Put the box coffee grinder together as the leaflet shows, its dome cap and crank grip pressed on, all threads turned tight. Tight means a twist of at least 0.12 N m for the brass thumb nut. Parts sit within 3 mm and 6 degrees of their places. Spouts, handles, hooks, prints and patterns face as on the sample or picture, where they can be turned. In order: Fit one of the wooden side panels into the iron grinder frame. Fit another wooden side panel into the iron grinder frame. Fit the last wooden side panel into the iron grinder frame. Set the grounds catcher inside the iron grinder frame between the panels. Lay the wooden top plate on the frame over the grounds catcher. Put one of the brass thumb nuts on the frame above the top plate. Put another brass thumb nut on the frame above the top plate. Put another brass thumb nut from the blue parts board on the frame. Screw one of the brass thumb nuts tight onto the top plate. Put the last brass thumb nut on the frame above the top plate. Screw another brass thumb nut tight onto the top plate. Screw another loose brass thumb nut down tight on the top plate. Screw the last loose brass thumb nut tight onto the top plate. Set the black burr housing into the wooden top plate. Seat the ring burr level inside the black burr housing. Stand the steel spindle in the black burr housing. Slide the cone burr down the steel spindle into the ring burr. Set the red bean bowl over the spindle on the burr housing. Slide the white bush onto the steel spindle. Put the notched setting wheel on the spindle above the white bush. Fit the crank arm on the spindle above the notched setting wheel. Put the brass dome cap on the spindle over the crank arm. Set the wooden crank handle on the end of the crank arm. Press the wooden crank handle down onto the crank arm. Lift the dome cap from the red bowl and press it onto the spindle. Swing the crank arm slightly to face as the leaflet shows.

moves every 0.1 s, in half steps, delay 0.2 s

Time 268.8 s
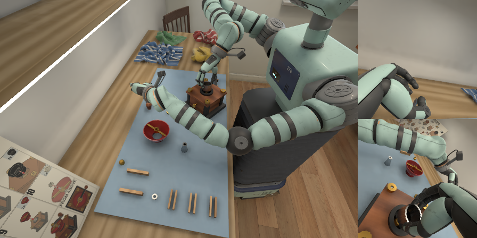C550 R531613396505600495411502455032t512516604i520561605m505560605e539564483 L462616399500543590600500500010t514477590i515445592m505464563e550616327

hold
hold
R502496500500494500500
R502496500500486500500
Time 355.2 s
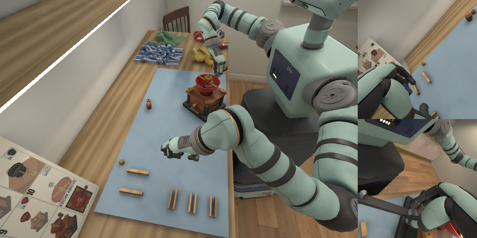C550 R544616420499600499542500409011t514528604i520551605m504552604e552579510 L503610309500600501599500484027t513487591i513433591m505463562e585600276

R491464482498538500500
R493466482498536500500e504466496
R493468482498536500500e502468492
R493466482498536500500
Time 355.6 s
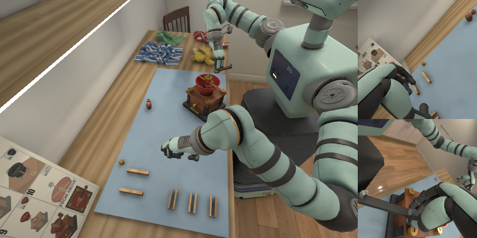C550 R542608416499600500514500401011t514528604i520551605m504552604e553573510 L503610309500600501599500484027t513487591i513433591m505463562e585600276

R493468482498536500500
R491470482498536500500t501523490i498488495
R491470482498536500500
R493470482498538500500
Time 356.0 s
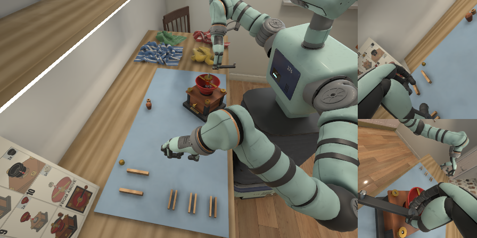C550 R540601412499600499483498401011t514528604i520551605m504552604e553565507 L503610309500600501599500484027t513487591i513433591m505463562e585600276

R493470484498538502500
R493472484498536500500
R491474482498536500500
R491476482498536500500
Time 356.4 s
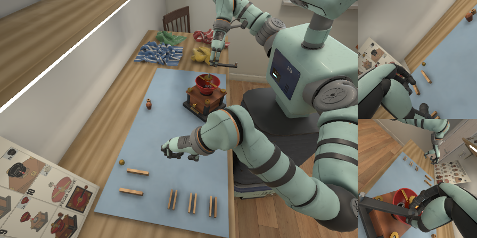C550 R537595407498600498456497410011t513528604i521551605m504552604e553558503 L503610309500600501599500484027t513487591i513433591m505463562e585600276

R493478482498536500500
R493478482498538500500
R493480482498538500500
R493486482498536500500
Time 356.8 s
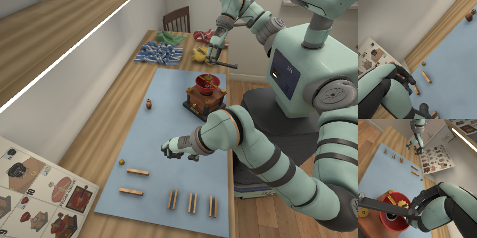C550 R535590404498600497436497423010t513528604i521551605m504552604e552551496 L503610309500600501599500484027t513487591i513433591m505463562e585600276

R493492482498536500500
R491498484498536498500
R494512486498534498500
R496526488498530500500
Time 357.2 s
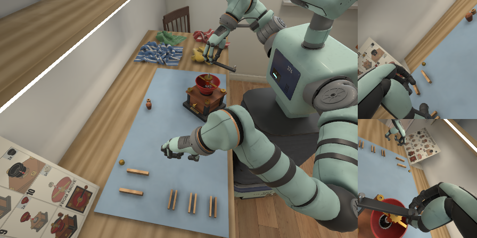C550 R533587399497600497417496445010t513528604i521551605m504552604e552543488 L503610309500600501599500484027t513487591i513433591m505463562e585600276

R498532492500520500500
R500530498500508500500
R502518502
R502504502
